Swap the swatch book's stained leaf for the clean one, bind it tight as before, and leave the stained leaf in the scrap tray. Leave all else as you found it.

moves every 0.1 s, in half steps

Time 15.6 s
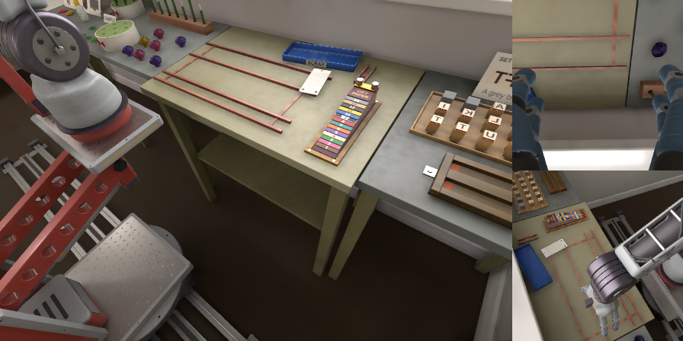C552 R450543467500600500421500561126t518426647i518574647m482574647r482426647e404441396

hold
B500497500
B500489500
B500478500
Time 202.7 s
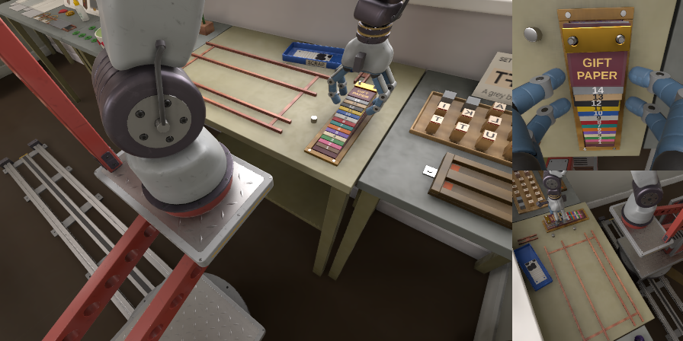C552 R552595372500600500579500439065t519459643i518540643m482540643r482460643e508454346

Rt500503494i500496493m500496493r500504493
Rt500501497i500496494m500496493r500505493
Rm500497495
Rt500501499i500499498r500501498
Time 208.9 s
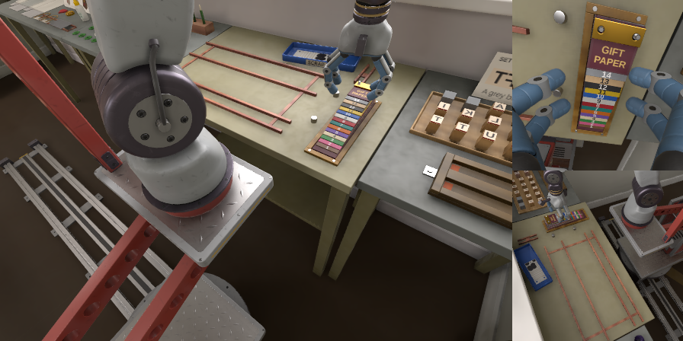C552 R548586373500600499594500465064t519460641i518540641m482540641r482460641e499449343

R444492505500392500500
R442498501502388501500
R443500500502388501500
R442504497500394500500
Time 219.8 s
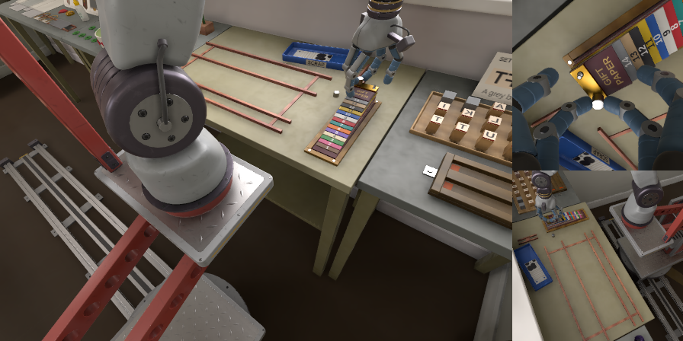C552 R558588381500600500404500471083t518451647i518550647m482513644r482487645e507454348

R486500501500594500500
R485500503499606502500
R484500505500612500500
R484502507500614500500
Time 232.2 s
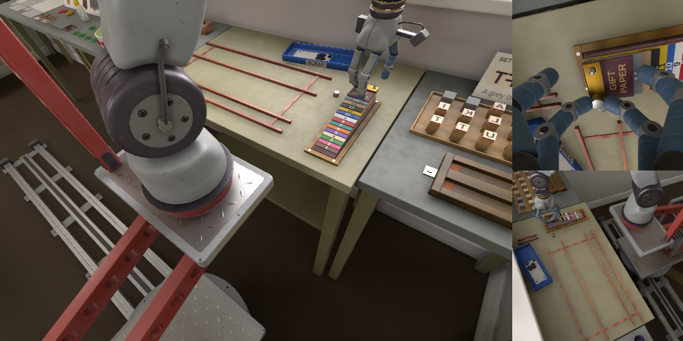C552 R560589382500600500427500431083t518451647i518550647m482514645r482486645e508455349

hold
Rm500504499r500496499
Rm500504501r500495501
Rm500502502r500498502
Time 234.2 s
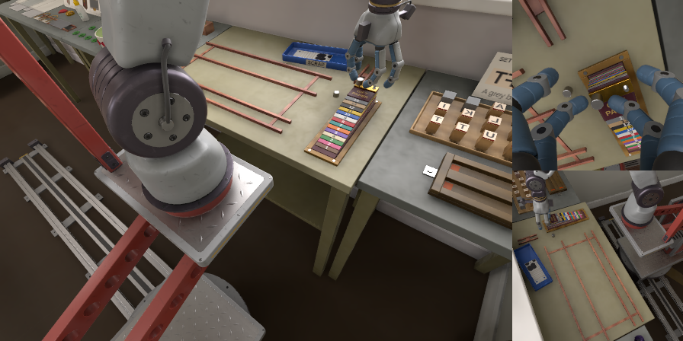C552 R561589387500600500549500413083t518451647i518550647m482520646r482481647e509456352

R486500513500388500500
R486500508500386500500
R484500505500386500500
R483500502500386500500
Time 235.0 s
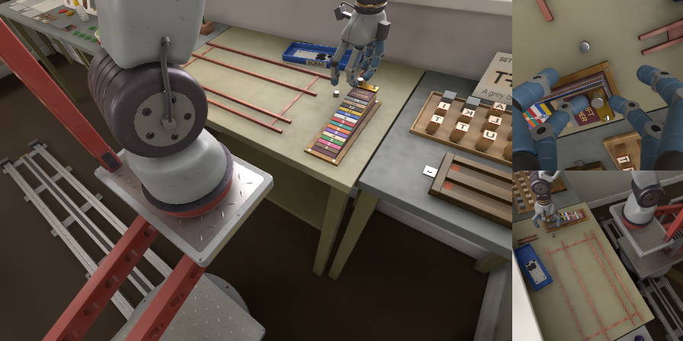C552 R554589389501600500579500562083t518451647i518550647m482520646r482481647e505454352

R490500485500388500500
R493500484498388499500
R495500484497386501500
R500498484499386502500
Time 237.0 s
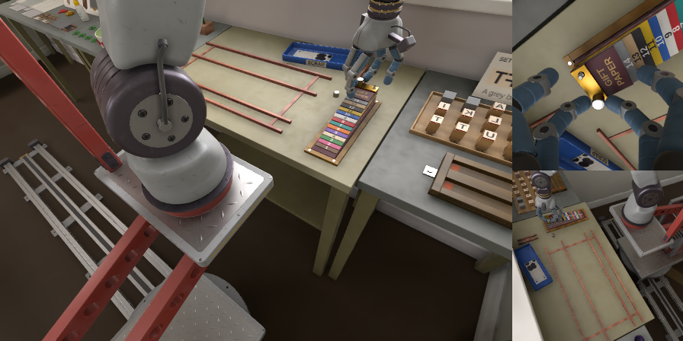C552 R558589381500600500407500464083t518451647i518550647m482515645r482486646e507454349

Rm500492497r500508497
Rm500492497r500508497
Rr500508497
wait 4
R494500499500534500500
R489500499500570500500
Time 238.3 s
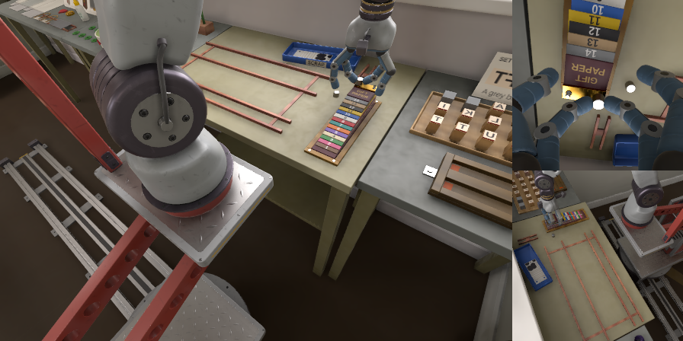C552 R555589381500600500410500544083t518451647i518550647m482514645r482487645e505453349

R487500511502616501500
R490500513502616501500
R494500515500616500500
R495500518500616500500
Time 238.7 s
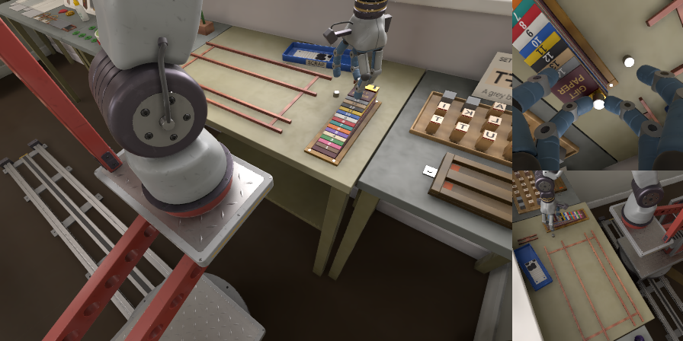C552 R553589384500600500472500596083t518451647i518550647m482514645r482487645e504453350

R499500518500616500500
R505500516502616501500
R507500516502616501500
R510500515500616500500
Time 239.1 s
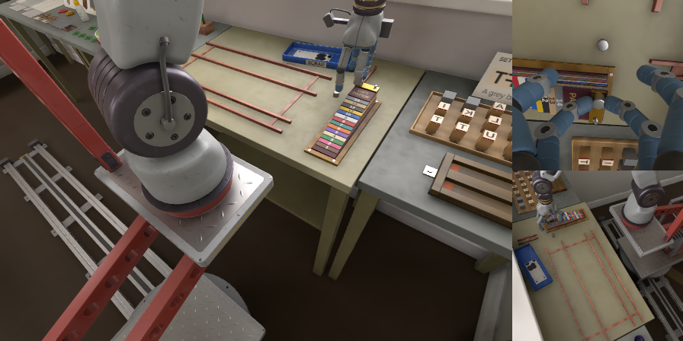C552 R553589388500600500560500580083t518451647i518550647m482514645r482487645e505454352

R512502511500616500500
R514502508500614500500
R515500506500606500500
R514500503500588500500
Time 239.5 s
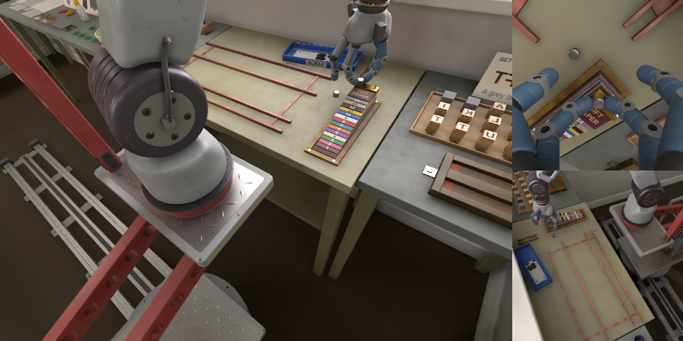C552 R556589390500600499599500515083t518451647i518550647m482514645r482487645e506455353

R509500500501554498500
hold
hold
hold
Rm500504499r500496499
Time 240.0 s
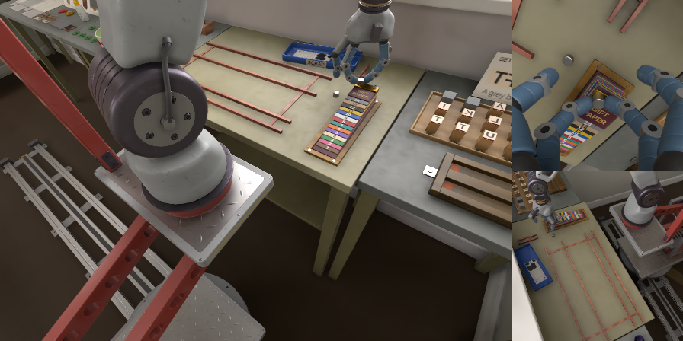C552 R557589390500600500600500499083t518451647i518550647m482514645r482487645e507455353

hold
hold
Rm500506501r500494501
Rm500503502r500496502
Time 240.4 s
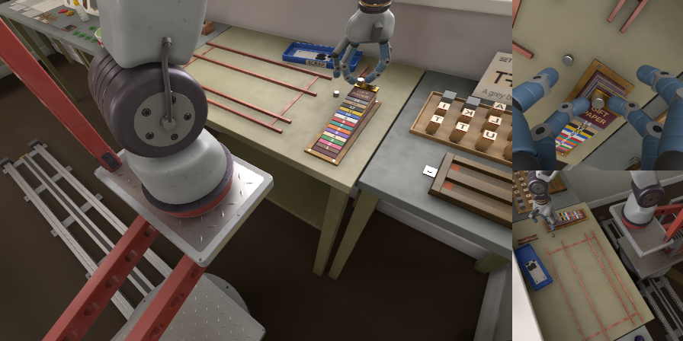C552 R557589390500600500600500499083t518451647i518550647m482519644r482483644e507455353

Rm500501502r500498502
hold
Rm500499501
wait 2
R500496500
R500492500
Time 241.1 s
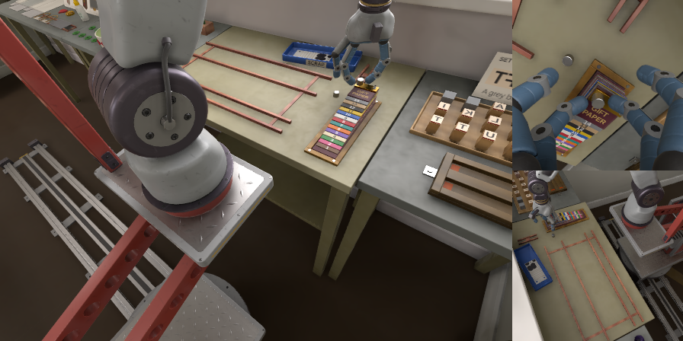C552 R557589390500600500600500499083t518451647i518550647m482520647r482480646e507455353

R497484501500496500500
R494480503500486500500
R482480511500460500500
R471484516500434500500
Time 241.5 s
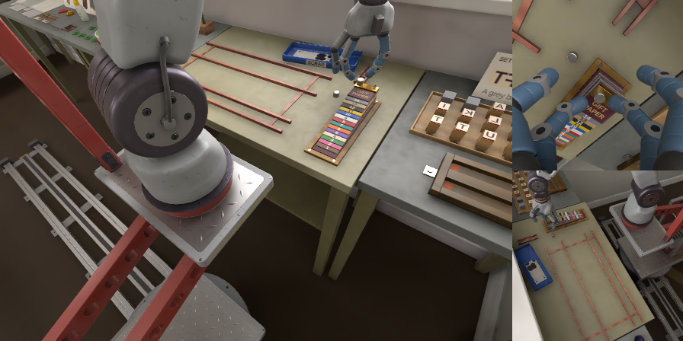C552 R556585390501600500600499506083t518451647i518550647m482520647r482480646e504454352

R462490518500416500500
R459498516500410500500
R458512518499418502500
R461522520500432500500
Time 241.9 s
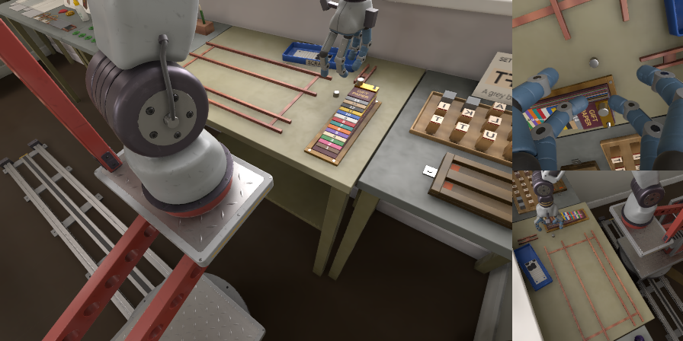C552 R547585394500600500575500566083t518451647i518550647m482520647r482480646e499452353

R472542516500458500500
R482556511500482500500
R492556507
R496540502
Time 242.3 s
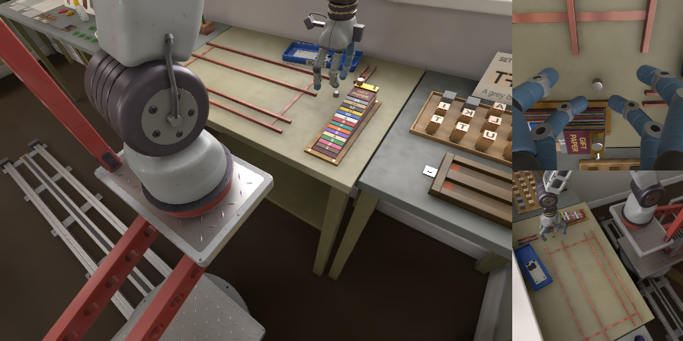C552 R543593397500600500561500579083t518451647i518550647m482520647r482480646e503456359

R500520500
hold
hold
R500500500
hold
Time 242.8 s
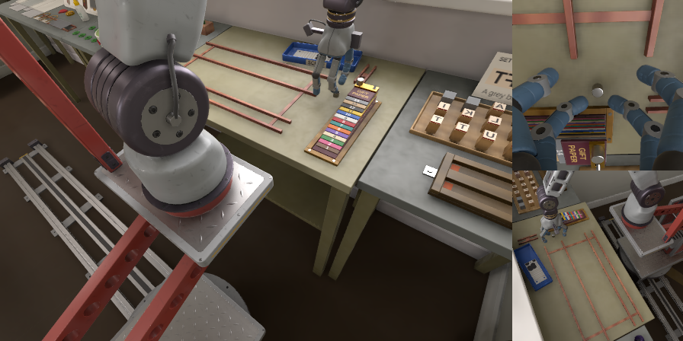C552 R543597397500600500561500579083t518451647i518550647m482520647r482480646e504457360

R500506500
R499514502
R497522501
R498524499
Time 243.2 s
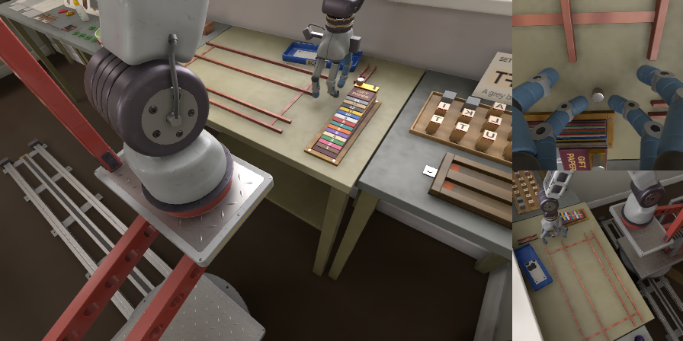C552 R542600397500600500561500579083t518451647i518550647m482520647r482480646e505458361

R500522500
R502516501
R500508500
hold
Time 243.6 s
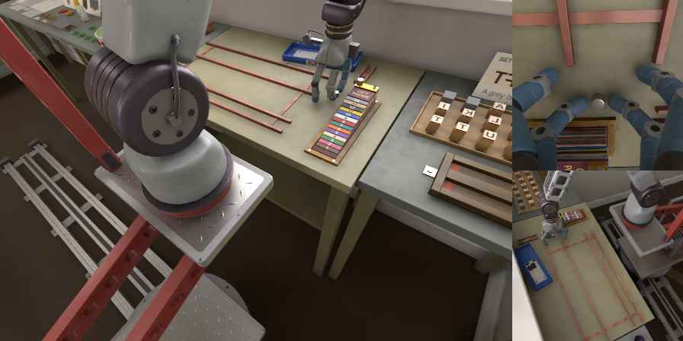C552 R542603397500600500561500579083t518451647i518550647m482520647r482480646e507460363

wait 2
Rm500492498r500508498
Rm500492497r500508497
Rm500492497r500508497
Rm500492497r500508497
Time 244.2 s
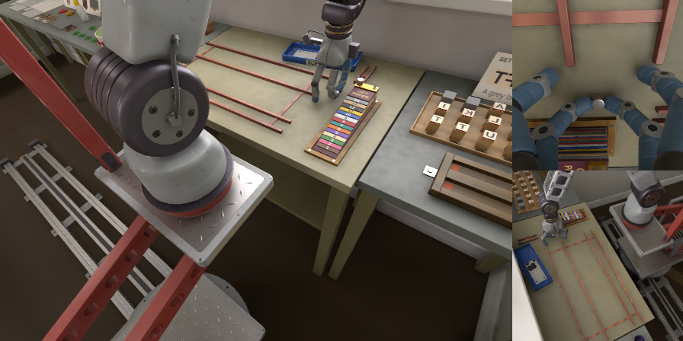C552 R542603397500600500561500579083t518451647i518550647m482514645r482486645e507460363

Rm500492497r500508497
hold
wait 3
R500490500
R500476500
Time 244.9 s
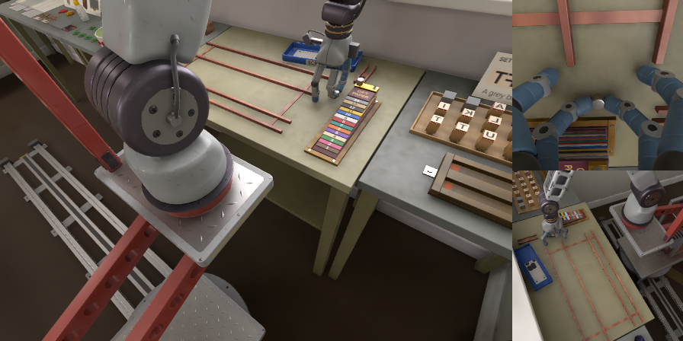C552 R542603397500600500561500579083t518451647i518550647m482514645r482487644e507460363

R500460500
R500450500
R500444500500498500500
R501444498500490500500
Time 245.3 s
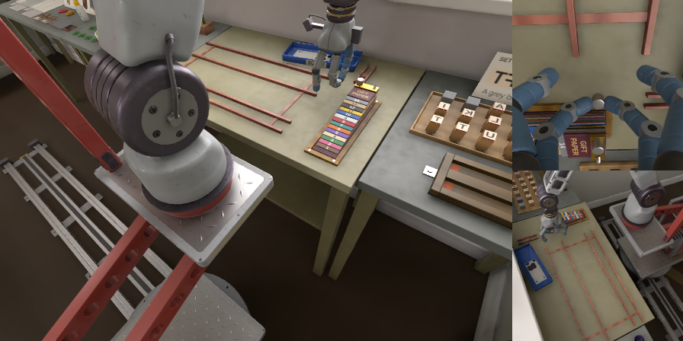C552 R542593397500600500561500580083t518451647i518550647m482514645r482487644e502455358

R506450490500466500500
R513456477499438502500
R520468468497412501500
R525476464498396499500
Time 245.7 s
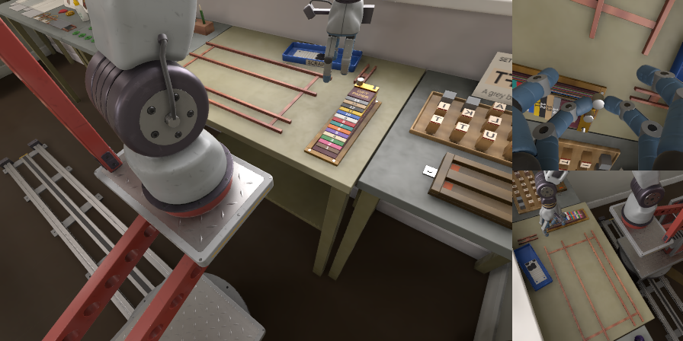C552 R544584394500600500534500594083t518451647i518550647m482514645r482487644e498451352

R528486463500388500500
R532490460500386500500
R535494462498386499500
R537496463498386499500
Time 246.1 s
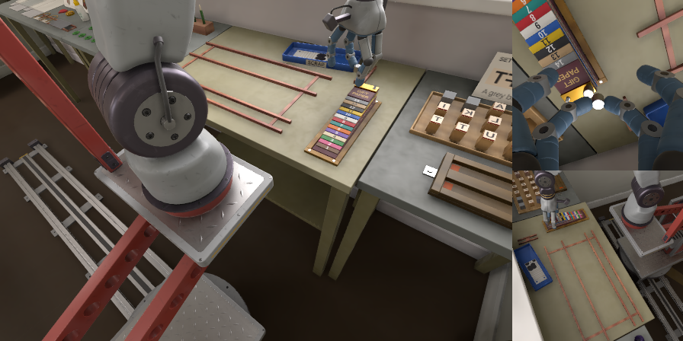C552 R551581385500600500447500585083t518451647i518550647m482514645r482487644e499450347

R540498465498386499500
R544500467500386500500
R544504472500386500500
R543508476498390499500
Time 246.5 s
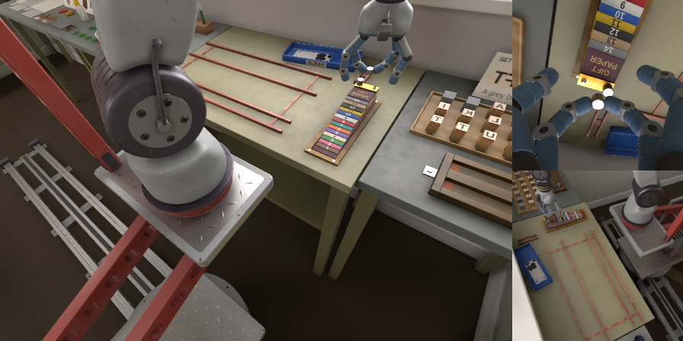C552 R559581379499600500405499530083t518451647i518550647m482514645r482487644e504451345

R536510481499410497500
R526510487501434498500
R513508493500464500500
hold
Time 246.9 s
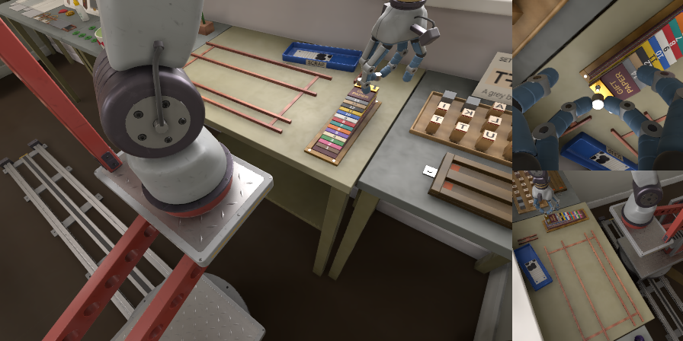C552 R565583375500600500404500472083t518451647i518550647m482514645r482487644e508453344

hold
hold
hold
R500502500
R500506500
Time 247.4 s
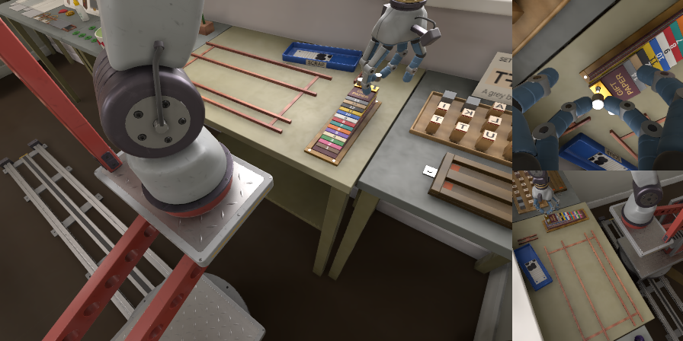C552 R566584375500600500404500471083t518451647i518550647m482514645r482487644e508453344

R500512500
R500514500
R501514498
R501512498
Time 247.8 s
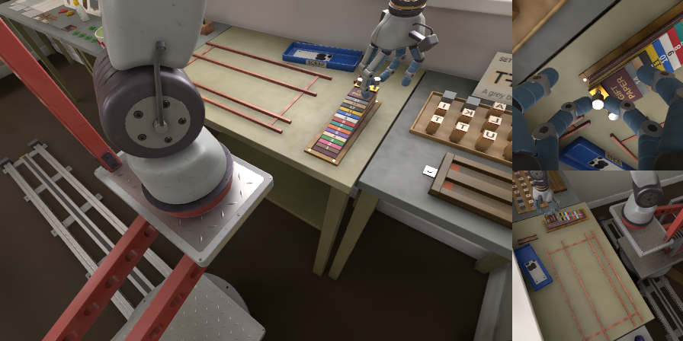C552 R566586375500600500404500471083t518451647i518550647m482514645r482487644e510454345

R500512500
R500510500
R500508500
R500506500
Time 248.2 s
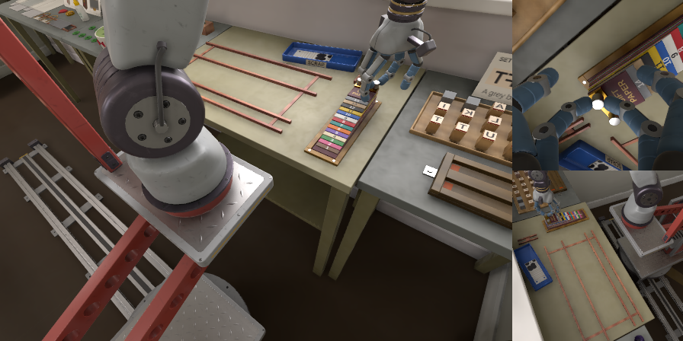C552 R566588375500600500404500471083t518451647i518550647m482514645r482487644e511455346

hold
hold
hold
R496500500501532498500
R489500499501568498500
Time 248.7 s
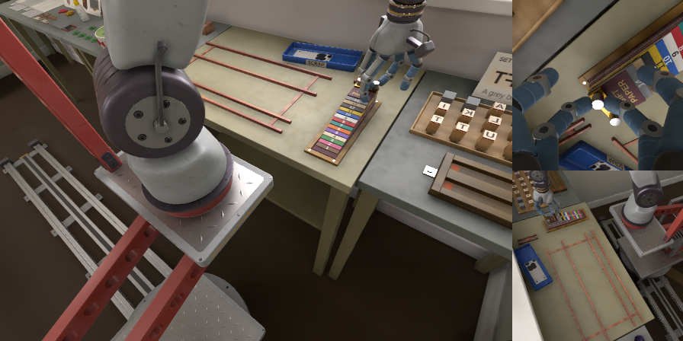C552 R565589375500600500402500478083t518451647i518550647m482514645r482487644e511455346

R486500501500596500500
R484500505500606500500
R484500507500612500500
R485500510502614501500
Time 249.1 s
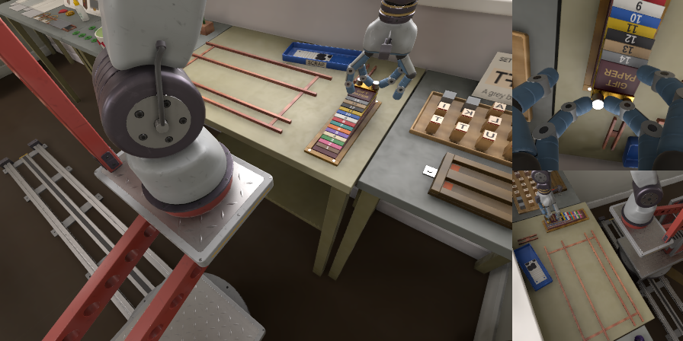C552 R562589376501600500413501549083t518451647i518550647m482514645r482487644e509454346

R489502512502614501500
R490500513502614501500
R493500517502614501500
R497500517502614501500
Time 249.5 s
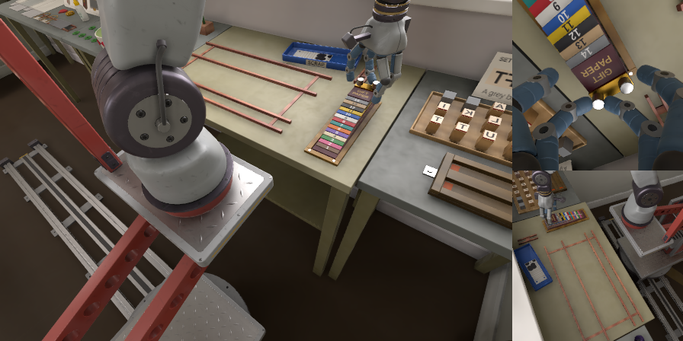C552 R560589379500600500476500597083t518451647i518550647m482514645r482487644e508454347

R501502519502614501500
R504500518500614500500
R507500516500614500500
R511500513502614501500
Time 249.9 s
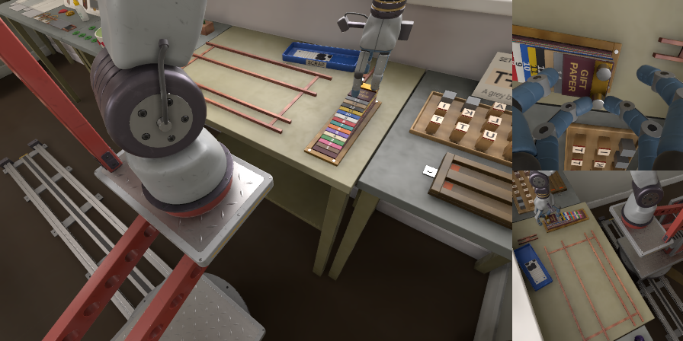C552 R560589382501600500545500589083t518451647i518550647m482513645r482486644e508455349

R513500510502612501500
R516500509502612501500
R516502504502614501500
R517502503500614500500
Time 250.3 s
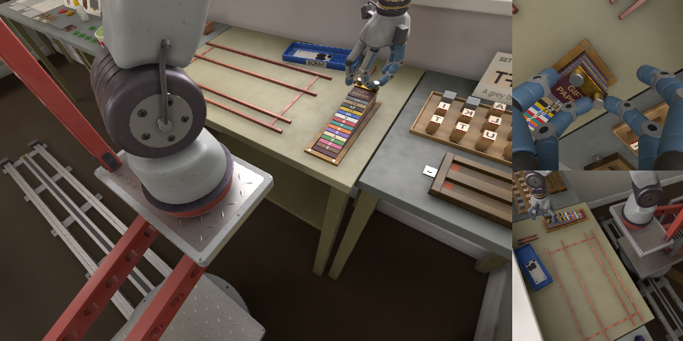C552 R563589384500600500596500529083t518451647i518550647m482513645r482487644e510456350

R517502498500614500500
R516500495500614500500
R515500490502614501500
R513502489500614500500
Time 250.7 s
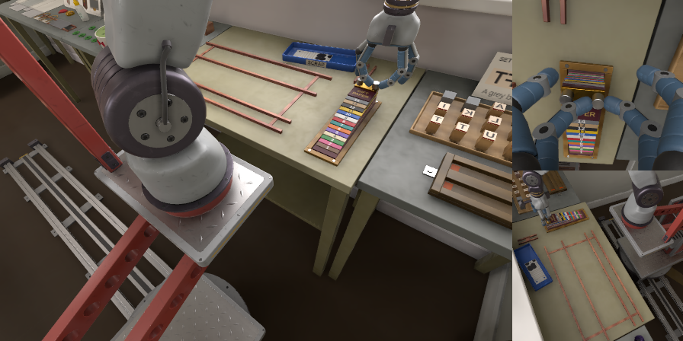C552 R567589383500600500581500441083t518451647i518550647m482513644r482487644e512457350

R511502485500614500500
R509502484500614500500
R505500482501614498500
R501500482501614498500
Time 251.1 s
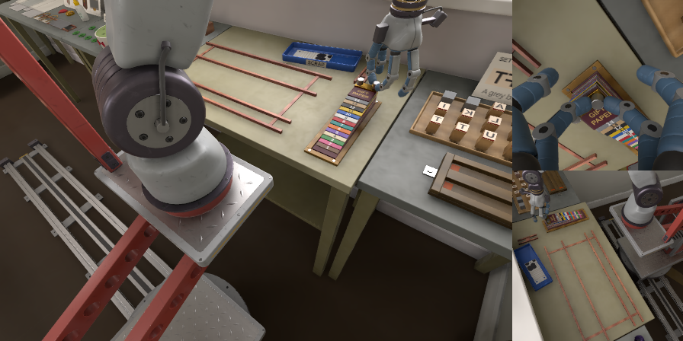C552 R569589380500600500513500401083t518451647i518550647m482513644r482486644e513457349

R496500482500612500500
R494502483502610501500
R492502486500602500500
R493500489500586500500
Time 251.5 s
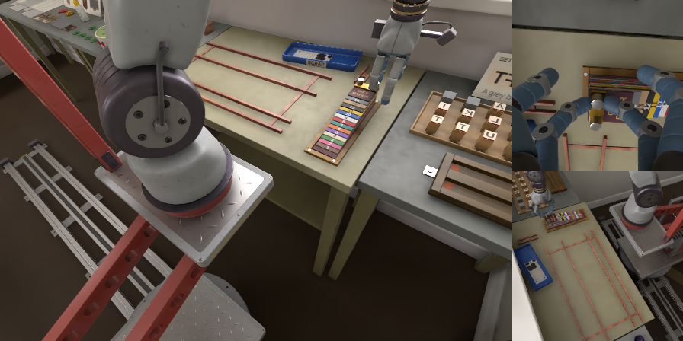C552 R568589377500600501446501416083t518451647i518550647m482513644r482486644e512456347

R496500495500552500500
R499500497500520500500
hold
hold
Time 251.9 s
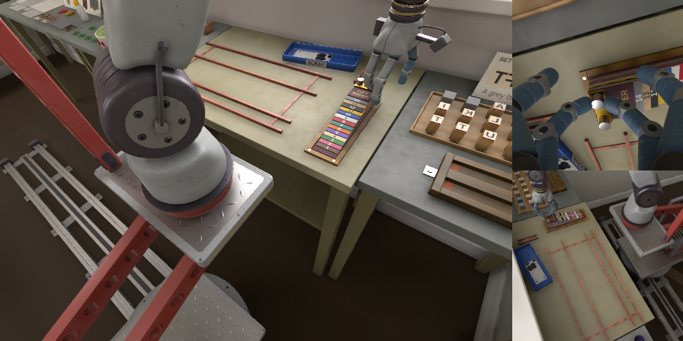C552 R567589376500600500422500437083t518451647i518550647m482513644r482486644e512456346

Rm500504499r500496499
hold
hold
Rm500506501r500494501
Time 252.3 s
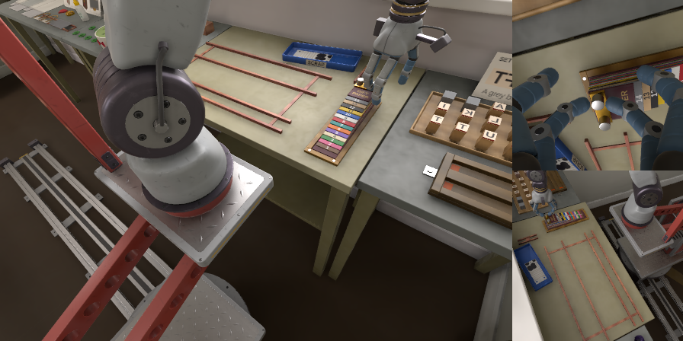C552 R567589376500600500423500437083t518451647i518550647m482517643r482483643e512456346

Rm500503502r500497502
Rm500501502r500500502
hold
Rm500500501r500500501
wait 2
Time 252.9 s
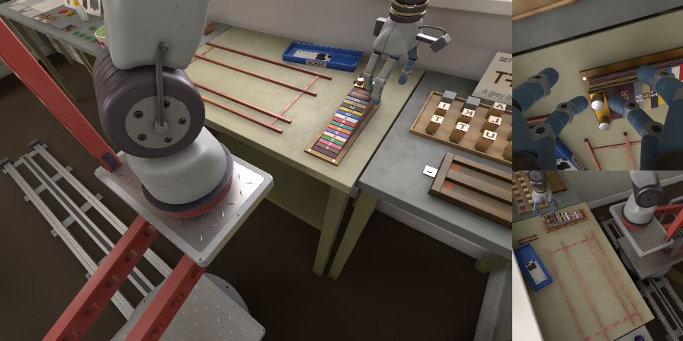C552 R567589376500600500423500437083t518451647i518550647m482520646r482480646e512456346

R502494504500468500500r500500501
R507488508500432500500
R508488514500406500500
R507492516498394499500
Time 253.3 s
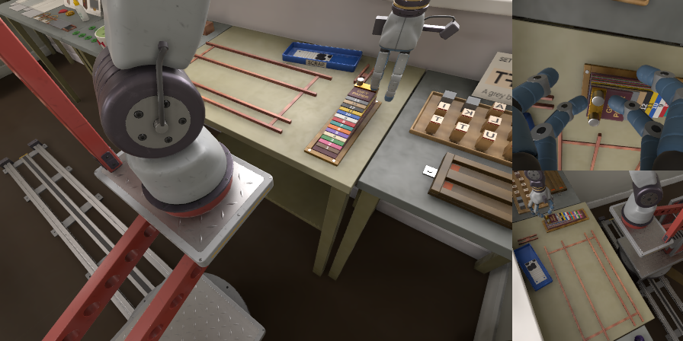C552 R569587378500600500463500407083t518451647i518550647m482520646r482480647e512456347

R503496515498388499500
R500498516500386500500
R496500519500386500500
R495500518500386500500
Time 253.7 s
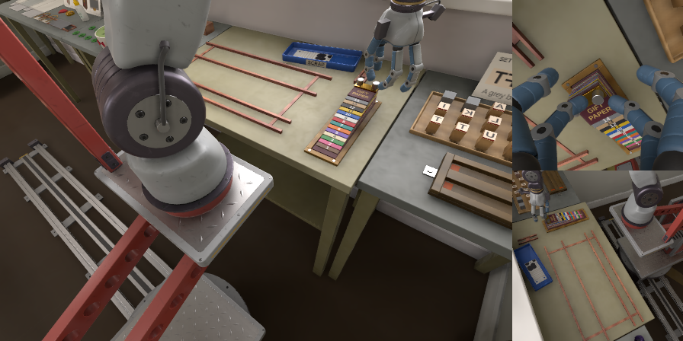C552 R568587382500600500542500409083t518451647i518550647m482520646r482480647e512456348

R489500515498386499500
R489500512498386499500
R485500510500386500500
R485500506500386500500
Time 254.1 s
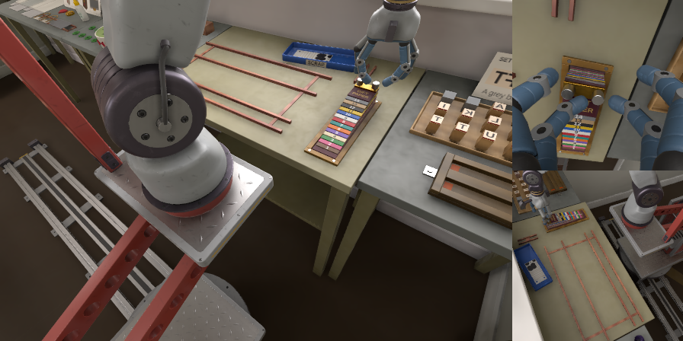C552 R566587384501600500591499459083t518451647i518550647m482520646r482480647e510456350

R483500502500386500500
R484500500500388500500
R483500497498388499500
R483500493498386499500
